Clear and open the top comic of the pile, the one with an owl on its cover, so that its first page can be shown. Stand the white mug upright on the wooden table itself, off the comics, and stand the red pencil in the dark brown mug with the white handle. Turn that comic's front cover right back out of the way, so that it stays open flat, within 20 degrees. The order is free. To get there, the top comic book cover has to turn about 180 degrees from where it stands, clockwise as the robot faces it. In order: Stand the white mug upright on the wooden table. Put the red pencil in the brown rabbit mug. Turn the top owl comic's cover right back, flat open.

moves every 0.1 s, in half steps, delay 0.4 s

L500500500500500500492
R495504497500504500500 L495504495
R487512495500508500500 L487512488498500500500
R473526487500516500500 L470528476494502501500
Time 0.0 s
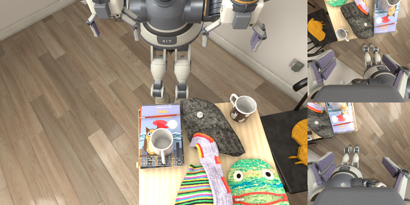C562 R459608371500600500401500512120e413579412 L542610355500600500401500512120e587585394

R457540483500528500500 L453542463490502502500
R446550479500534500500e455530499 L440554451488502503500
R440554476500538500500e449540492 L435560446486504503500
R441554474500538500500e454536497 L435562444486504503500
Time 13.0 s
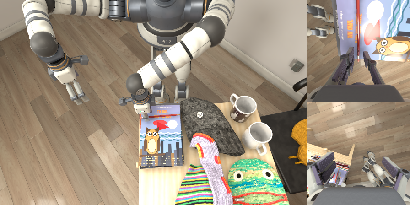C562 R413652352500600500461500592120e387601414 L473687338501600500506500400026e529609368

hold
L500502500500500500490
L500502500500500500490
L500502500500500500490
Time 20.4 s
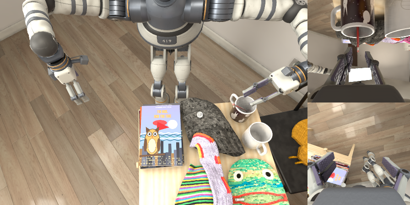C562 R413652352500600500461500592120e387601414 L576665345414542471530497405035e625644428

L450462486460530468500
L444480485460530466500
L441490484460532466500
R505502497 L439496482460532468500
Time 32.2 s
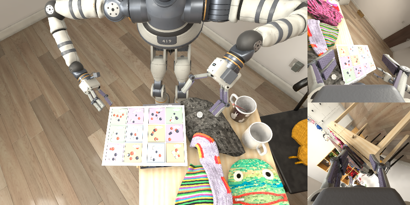C562 R419704362561535429534569564084e370638451 L521641326436549441426440530119e614622395

hold
hold
hold
hold
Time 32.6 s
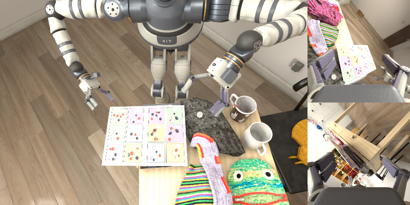C562 R419704362561535429534569564120e370638451 L521641326436549441426440530119e614622395

hold
hold
hold
hold
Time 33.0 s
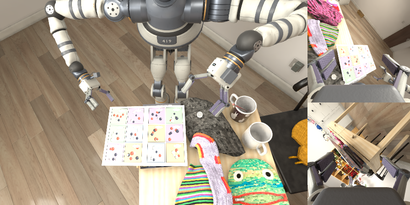C562 R419704362561535429534569564120e370638451 L521641326436549441426440530119e614622395

hold
hold
hold
hold
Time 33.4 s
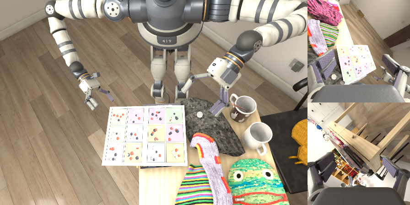C562 R419704362561535429534569564120e370638451 L521641326436549441426440530119e614622395

done
